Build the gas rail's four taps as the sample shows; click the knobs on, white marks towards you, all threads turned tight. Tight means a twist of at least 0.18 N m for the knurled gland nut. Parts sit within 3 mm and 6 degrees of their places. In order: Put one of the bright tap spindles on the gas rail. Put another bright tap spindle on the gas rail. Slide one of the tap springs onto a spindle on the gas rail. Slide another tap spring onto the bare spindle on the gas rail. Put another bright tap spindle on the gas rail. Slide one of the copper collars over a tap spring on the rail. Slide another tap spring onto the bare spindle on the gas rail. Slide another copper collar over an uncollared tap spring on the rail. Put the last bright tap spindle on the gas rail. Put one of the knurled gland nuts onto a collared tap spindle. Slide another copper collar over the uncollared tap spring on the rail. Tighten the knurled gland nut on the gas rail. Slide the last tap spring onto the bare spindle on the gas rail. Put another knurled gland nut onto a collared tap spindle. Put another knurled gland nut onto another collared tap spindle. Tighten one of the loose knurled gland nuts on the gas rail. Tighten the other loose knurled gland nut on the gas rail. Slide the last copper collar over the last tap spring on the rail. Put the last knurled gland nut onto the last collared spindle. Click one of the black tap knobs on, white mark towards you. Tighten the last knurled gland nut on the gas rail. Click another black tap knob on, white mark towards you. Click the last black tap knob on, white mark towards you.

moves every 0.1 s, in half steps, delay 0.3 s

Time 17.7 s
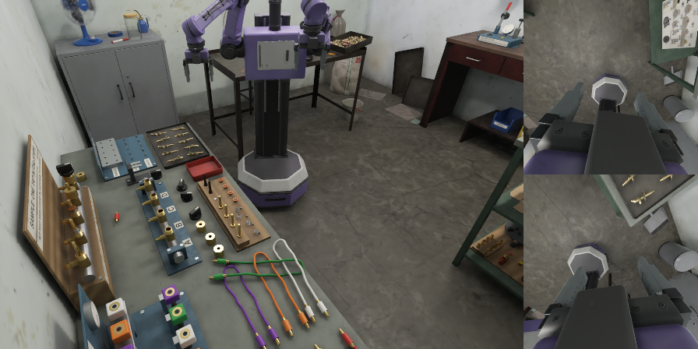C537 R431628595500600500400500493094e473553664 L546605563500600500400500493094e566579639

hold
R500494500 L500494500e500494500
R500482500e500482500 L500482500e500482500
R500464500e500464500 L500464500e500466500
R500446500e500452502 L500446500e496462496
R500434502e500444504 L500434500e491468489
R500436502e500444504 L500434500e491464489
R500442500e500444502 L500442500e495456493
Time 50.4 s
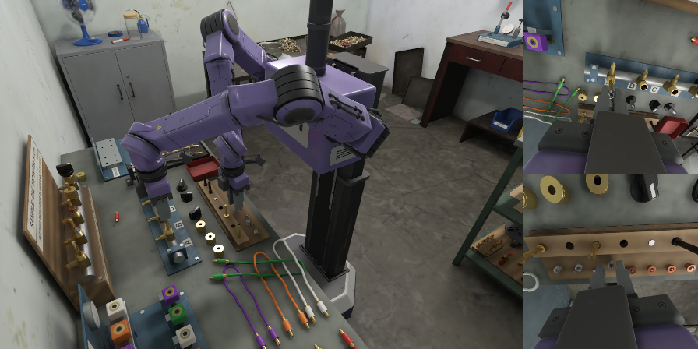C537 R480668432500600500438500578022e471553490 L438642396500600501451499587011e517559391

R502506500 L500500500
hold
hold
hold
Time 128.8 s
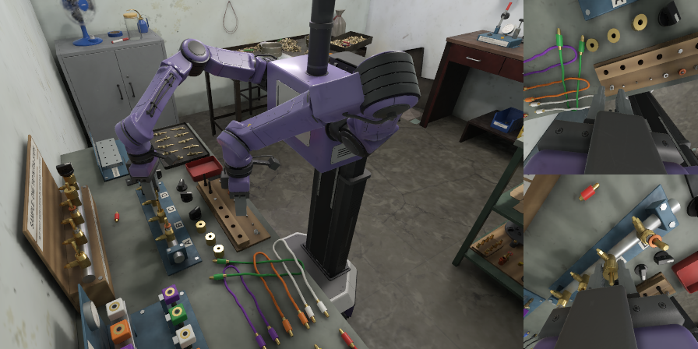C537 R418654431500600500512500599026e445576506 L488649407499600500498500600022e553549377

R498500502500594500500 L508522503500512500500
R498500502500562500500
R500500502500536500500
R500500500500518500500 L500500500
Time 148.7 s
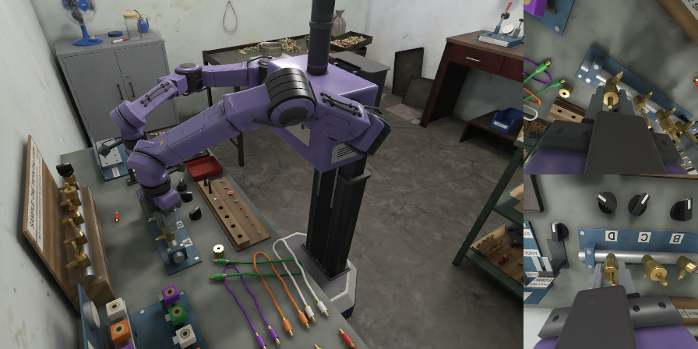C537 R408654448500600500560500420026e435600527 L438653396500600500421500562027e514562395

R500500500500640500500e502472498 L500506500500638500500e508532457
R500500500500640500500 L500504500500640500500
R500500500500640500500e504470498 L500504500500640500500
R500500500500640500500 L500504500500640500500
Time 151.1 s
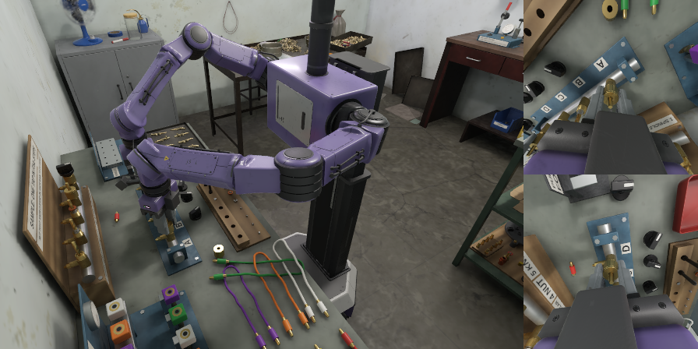C537 R408654448500600500591500542026e446566515 L438653396500600500465500406027e519592374

hold
hold
hold
hold
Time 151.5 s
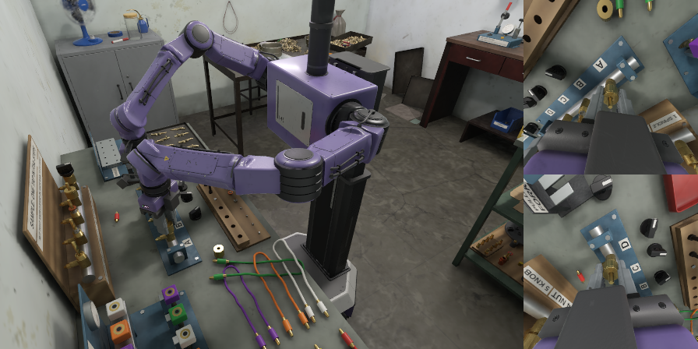C537 R408654448500600500598500522026e448564514 L438653396500600500462500408027e519592374

R500500500500482500510 L500504502500486500510
R500500500500462500500 L500504502500466500500e500502500
R502500500500424500500 L500502502500430500500
R502500500500394500500e477524524 L500500500500400500500
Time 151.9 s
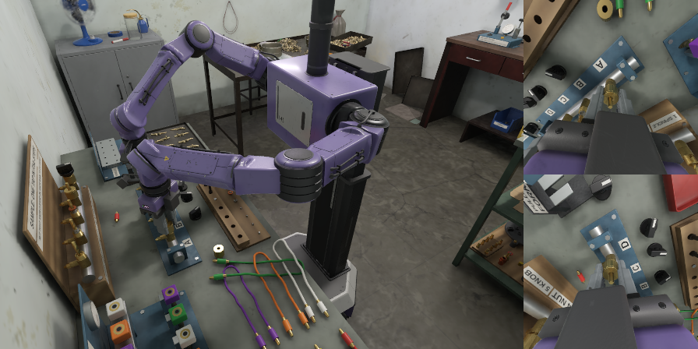C537 R408654448500600500598500522026e448564513 L438653396500600500462500408032e519592374

R502500500500370500500 L500500500500378500500
R500498500500362500500 L500498500500370500500
R498500500500360500500e475536526 L500500500500368500500e499470508
R498500502500360500500 L500500500500370500500
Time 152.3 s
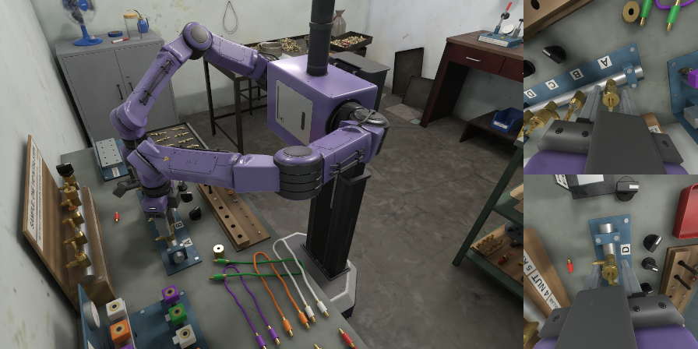C537 R408654448500600500578500563036e446566515 L438654396500600500504500400037e518591374

R500500500500360500500e477540524 L500500500500370500500
R500500500500360500500 L500498500500368500500
R500500500500360500500e482538518 L500498500500368500500e499468514
R500500500500360500500 L502498500502368500500
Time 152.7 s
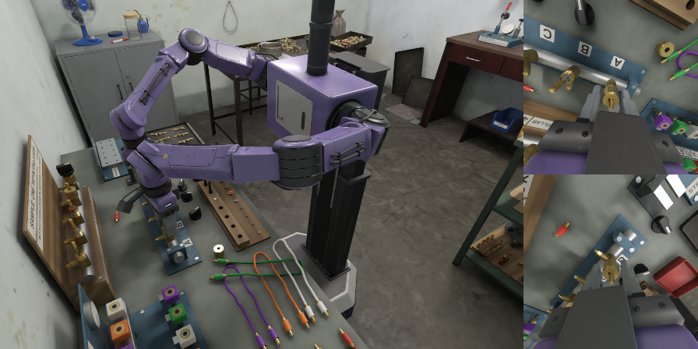C537 R408654448500600500506500600036e442572520 L438654396500600500573500431037e518585376

R500500500500360500500e485538512 L502500500502370500500
R500500500500360500500 L500500498500368500500
R500500500500360500500e489538513 L500500500500368498500e494470521
R500500502500360500500 L500500500500368498500
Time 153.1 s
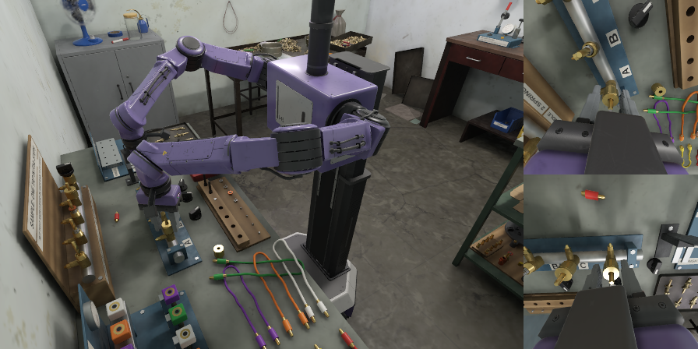C537 R408654448500600500430500572036e439578523 L438654396499600500600501503037e518580378

R500500502500360500500e491536511 L500500500500370500500
R502500500500360500500 L500500500500370500500
R502500500500360500500e493536509 L502500500500370500500
R500500500500360500500 L502498500500368500500
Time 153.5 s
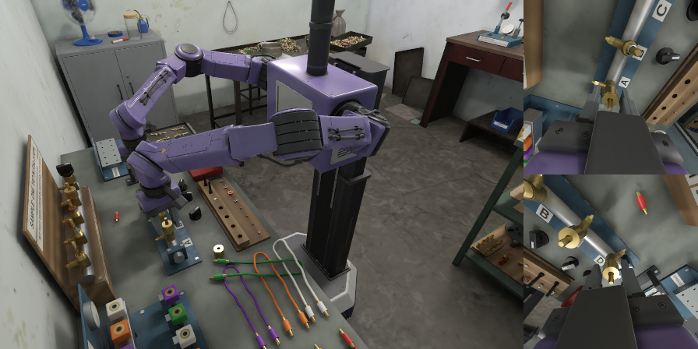C537 R408654448500600500400500497036e437584525 L438654396500600500569500572037e517574382

R500500500500360500500 L500498500500368500500e493472531
R500500500500360500500 L500498500500368500500
R500500500498360500500e495534506 L500500500502370500500
R500500500498360500500 L500500500502370500500
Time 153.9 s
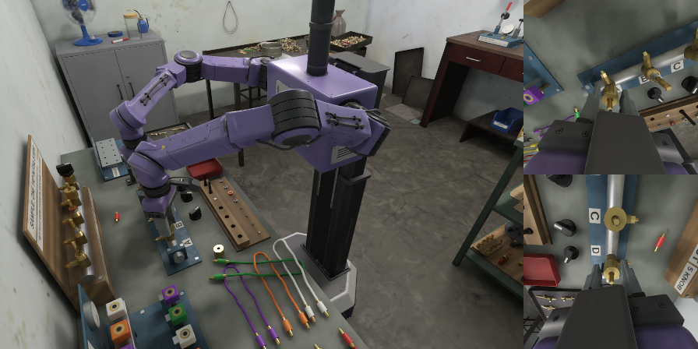C537 R408654448500600500435501424036e436590527 L438654396499600500499500600037e516568387

R500500500500360500500e498538504 L500500500500370500500
R500500500500360500500 L500500500500372498500
R500500500500360500500 L500500500500388500500e492486535
R500502500500364500500 L500500498500410500500
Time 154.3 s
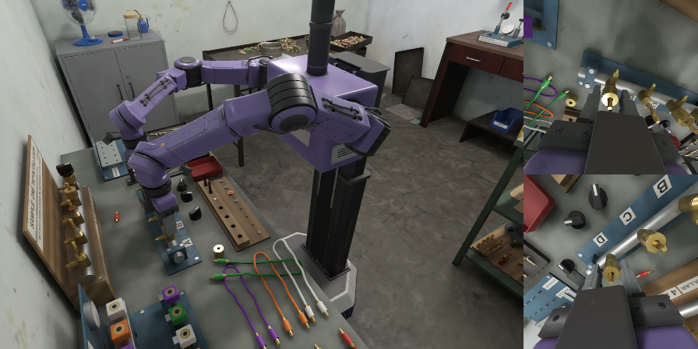C537 R408654448501600500512500401036e435595527 L438654396499600500429499570037e514563393

R500500500500382500500 L500498500500442500500
R502500500500408500500 L502498500500470500463
R500498500498440500500e500518500 L500498500500502500500
R500500500500470500463 L500500500500530500500
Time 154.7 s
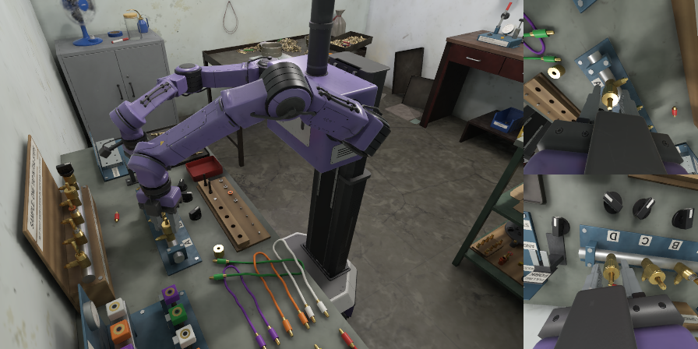C537 R408654448500600500581500441036e435601527 L438654396500600500401500514037e513561400

R500500500500502500500 L500500500500568500500
R500500500500530500500 L500500500500600500500
R500500500500570500500 L500500500500622500500e511522455
R500500500500606500500 L500500500500630500500
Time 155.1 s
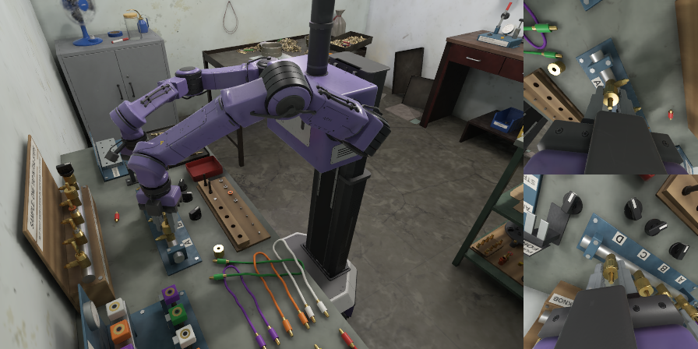C537 R408654448500600500596500472026e435603527 L438654396500600500401500516027e512560400

R500500500500630500500e500474502 L500500500500632500500
R500500500500638500500 L500500500500630500500
R500500500500640500500 L500500500500630500500
R500500500500640500500e502470498 L500500502500632500500e510532463
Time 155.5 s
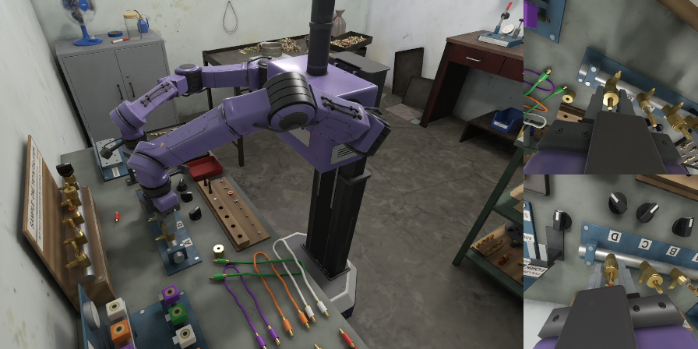C537 R408654448500600500575500434026e435601528 L438654396500600500435500576027e514563394

R500500500500640500500 L500500502500632500500
R500502500500640500500e502474496 L498500502500632500500
R500502500500640500500 L498500502500630500500
R500502500502640500500e505472492 L498500502500630500500
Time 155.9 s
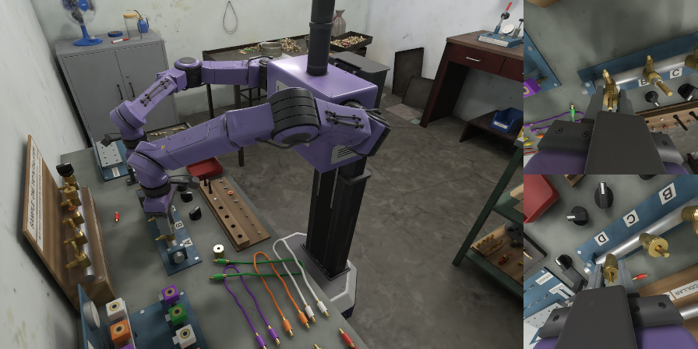C537 R408654448500600500502500400026e435595528 L438654396500600500508500600027e515568388

R500502500502640500500 L500500502502632500500
R500502500502642500500 L500500502502632500500e507538473
R500502502500642500500 L500500502502632500500
R500502502500640500500e507470491 L500500502502630500500
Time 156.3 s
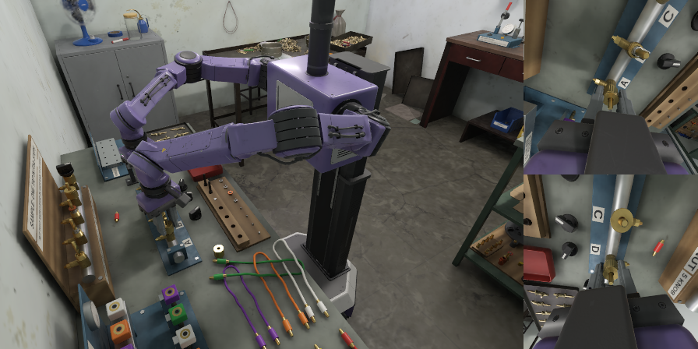C537 R408654448500600500428500431026e436590527 L438654396500600500575500566027e517573382

R500502502500640500500 L500500502500632500500
R502502502500640500500e509470489 L500500502500632500500
R502502502500640500500 L500500502500632500500
R502502502500640500500e512468485 L500500502500632500500e504538484
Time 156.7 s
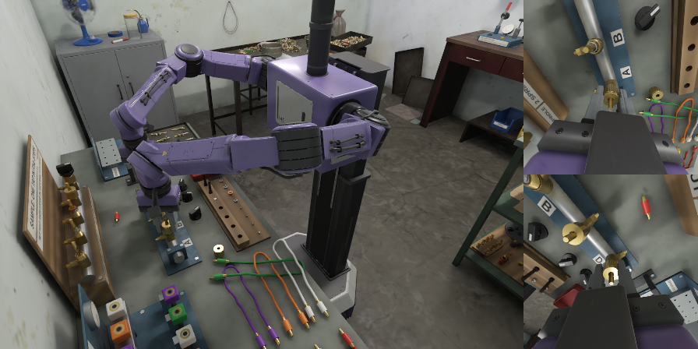C537 R408654448500600500400500507026e437584526 L438654396500600500600500494027e518579378

R502502502500640500500 L500500502500632500500
R502502500500640500500e514468483 L500500502500630500500
R502502500500640500500 L500500502500630500500
R502502500500642500500e516468480 L500500502500628500500e505532494
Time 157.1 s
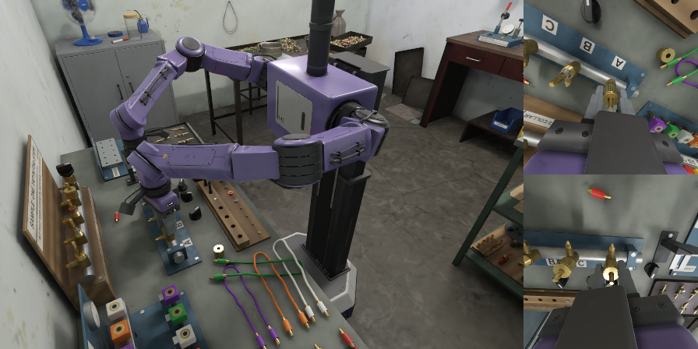C537 R408654448500600500438500578026e439579524 L438654396500600500566500425027e518585376

R502502500500642500500 L500500502500612500500
R502502500500640500500 L500500502500590500500
R502502500500640500500e523468474 L500500502500558500500
R502502500500636500500 L500500502500534500500
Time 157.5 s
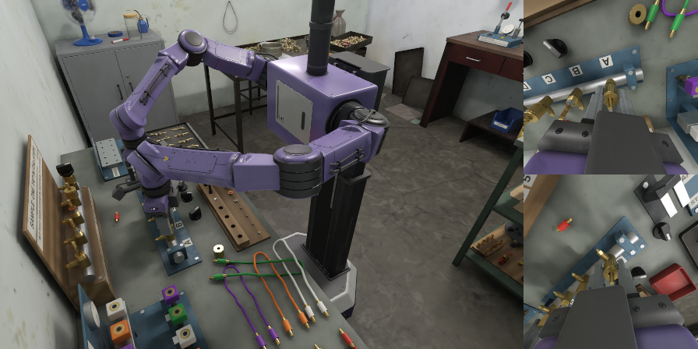C537 R408654448500600500517500599026e442573520 L438654396500600500496500400027e518590374

R502502500500618500500
R502502500500592500500
R502502500500560500500
R502502500500532500500
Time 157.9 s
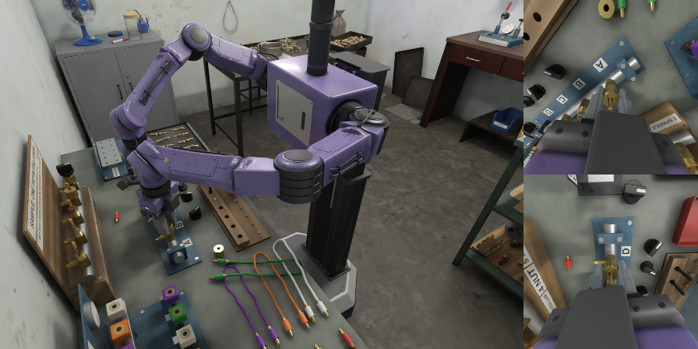C537 R408654448500600500583500555026e445567516 L438654396500600500462500407027e518593374

R502500500500514500500
hold
hold
hold
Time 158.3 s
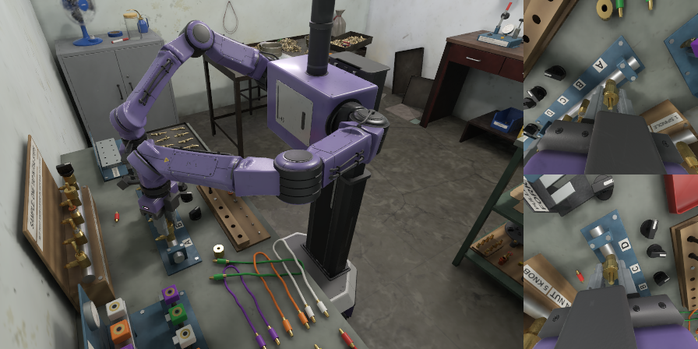C537 R408654448500600500597500523026e448564513 L438654396500600500461500408027e518593374

R500500500500484500510 L500500500500484500510
R502500500500462500500 L500500500500464500509e500500500
R502500500500424500500 L500500500500430500500
R500500500500392500500 L500500500500400500500
R500500500500370500500e475530528 L500500500500380500500
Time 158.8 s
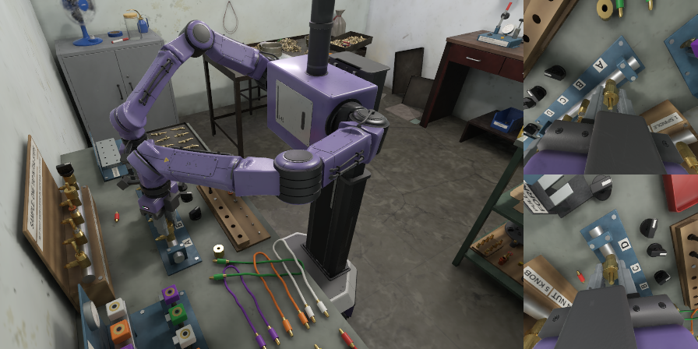C537 R408654448500600500597500523028e448564513 L438654396500600500463500407027e519593374

R498500500500364500500 L500500500500370500500
R500500500500360500500e473538527 L502500500500368500500e499470508
R500500500500360500500 L502498500500368500500
R500500500500360500500e477538524 L502500500500370500500
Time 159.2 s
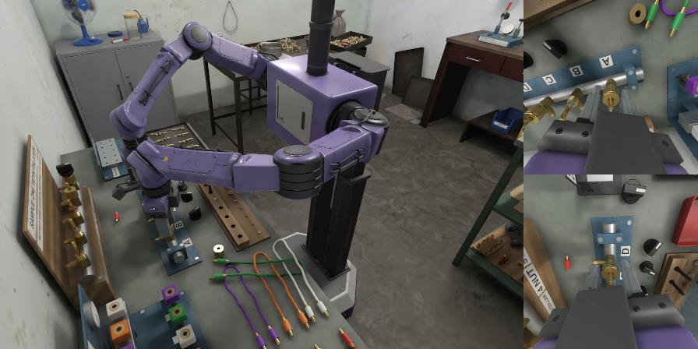C537 R408654448500600500571500570036e446567516 L438654396500600500513500401036e518590374

R500500500500360500500 L500500500500370500500
R500500500500360500500 L500500500500368500500e497470514
R500500500500360500500e484536518 L500498500500368500500
R500500500500360500500 L500498500502368500500
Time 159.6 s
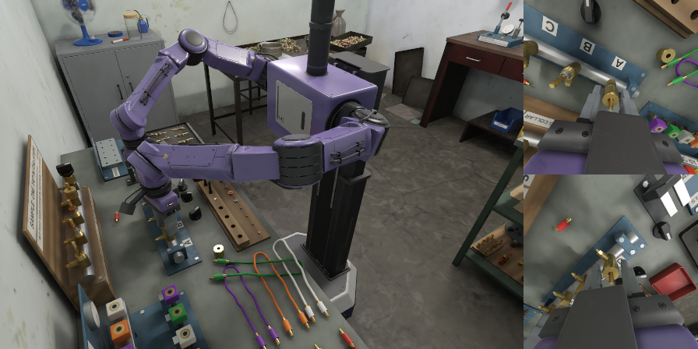C537 R408654448500600500496500600036e442573520 L438654396500600500579500439036e518584376

R500500500500360500500e486538515 L500500500502368500500
R500500500500360500500 L500500500500368500500
R500500500500360500500e489538513 L500500500500370498500
R500500502500360500500 L500498500500370498500e493468525
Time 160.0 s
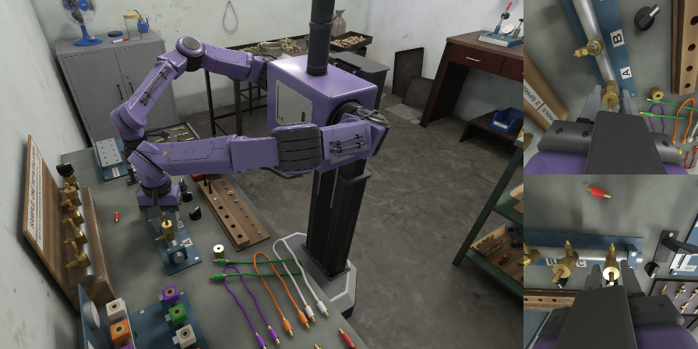C537 R408654448500600500423500564036e439579524 L438654396499600500599501512036e518579378

R500500500500360500500 L500498500500368500500
R500500500500360500500e493532507 L500500500500368500500
R500500500500360500500 L502500500500368500500
R500500500500360500500e493536505 L502500500502370500500e493474529
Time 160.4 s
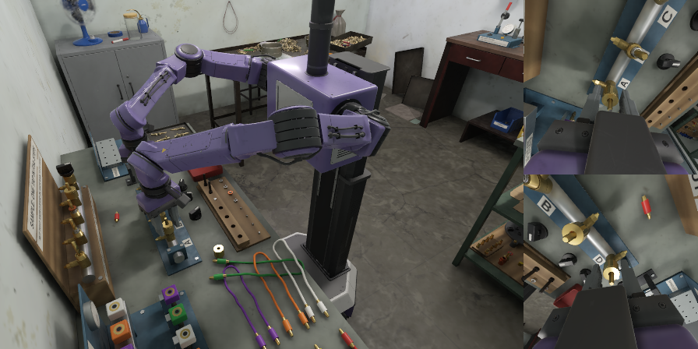C537 R408654448500600500401500487036e437585526 L438654396500600500562500578036e516573383

R500500500500360500500 L500498500500370500500
R500500500500360500500 L500500500500370500500
R500500500500360500500e498532504 L500500500500368500500e490476537
R500500500500360500500 L500500500500368500500
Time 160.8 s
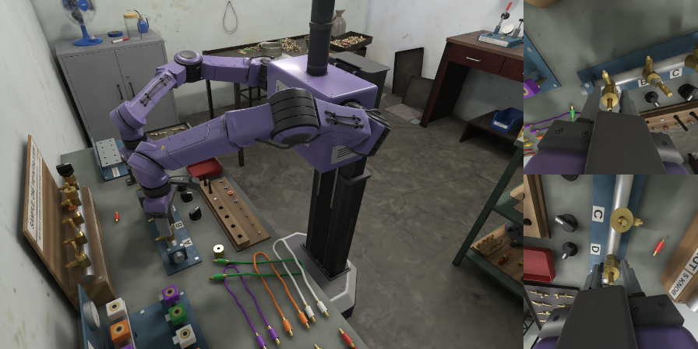C537 R408654448500600500443500418036e436590527 L438654396500600500489500599036e515567388

R500500500500360500500e498534502 L500500500502372500500
R500500500498360500500 L500498498500390500500
R502500500500364500500e500534502 L500498498500412500500e496488524
R500500500500382500500 L500498500500442500500
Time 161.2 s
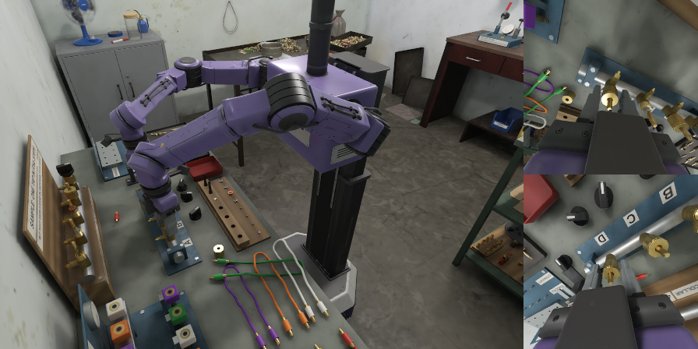C537 R408654448500600500522500403036e435596527 L438654396500600500422500563036e514563395

R502500500500408500500 L500500502500468500464
R500500500500440500500 L502500500500500500500
R500502500500468500463 L500500500500530500500
R500500500500500500500 L500500500500570500500
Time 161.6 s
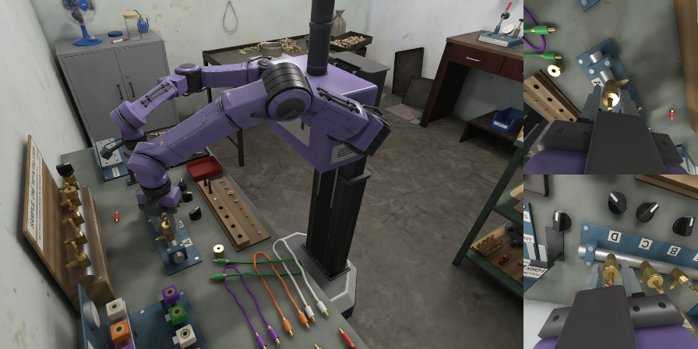C537 R408654448500600500585500448036e435601527 L438654396500600500401500511036e512561399

R500500500500530500500 L500500500500602500500
R500500500500572500500e500490500 L500500500500622500500
R500500500500606500500 L500500500500628500500
R500500500500630500500 L500500500500630500500
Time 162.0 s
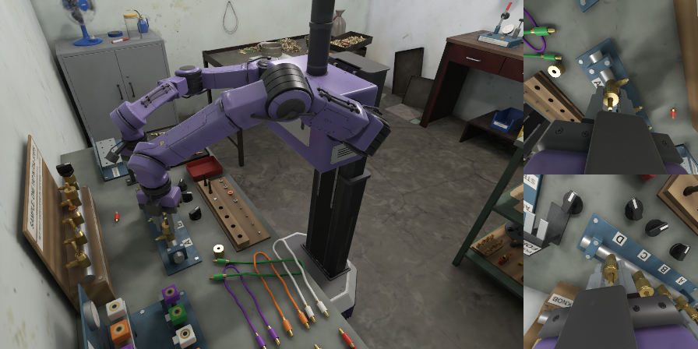C537 R408654448500600500596500471027e435602527 L438654396500600500403500522027e513561398

R500500500500638500500e500470500 L500500500502632500500e510530457
R500500500500640500500 L498500500500632500500
R500500500500640500500e502474500 L498500502500632500500
R500500500500640500500 L498500502500630500500
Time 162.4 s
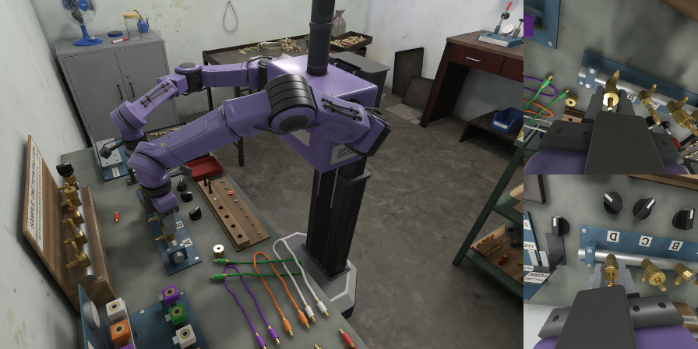C537 R408654448500600500568500427027e435599527 L438654396500600500443500582027e514564392

R500500500500640500500e502472498 L498500502500630500500e508536465
R500500500500642500500 L498500502502632500500
R500500500500642500500e505468494 L498500502502632500500
R500500500500640500500 L500500502502632500500
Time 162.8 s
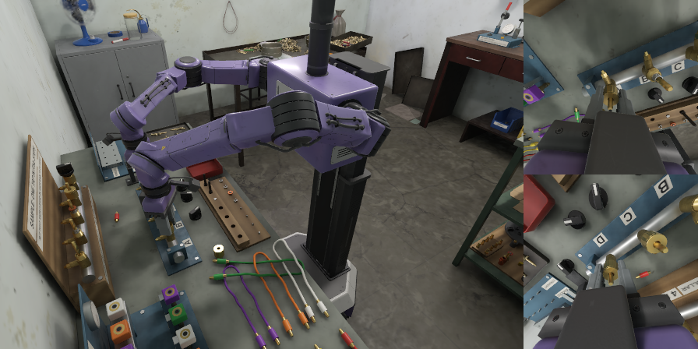C537 R408654448500600500492500400027e435594527 L438654396500600500517500598027e516569386

R500500500502640500500e507470491 L500500502500630500500
R500500502502640500500 L500500502500632500500
R500500502502640500500e507470491 L500500502500632500500e504536480
R500500502502640500500 L500500502502632500500
